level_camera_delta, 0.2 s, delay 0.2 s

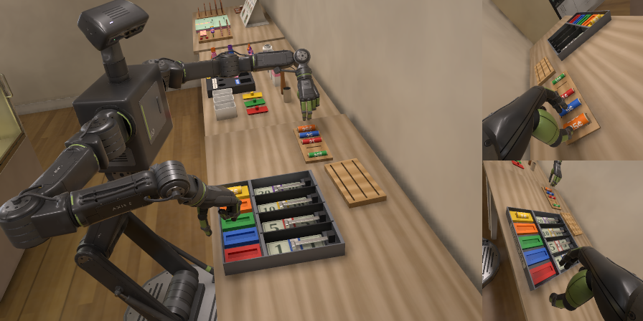R -135 665 781, 1 100 -1, 73 0 68, 59, tips 15 10 124, 24 84 125, 7 84 126, -10 40 66, -21 39 59. L 162 763 1506, -1 100 -1, -9 1 100, 35, tips 15 -21 124, 24 -72 125, 6 -72 126, -10 -40 66, -21 -39 60. Base. Camera 847, -7 53 84, 99 12 0

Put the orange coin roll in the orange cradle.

R500500500500500500499t500500500i500500500m500500500r500500500l500500500 L502501506501500500499t500500500i500500500m500500500l500500500 B500500500
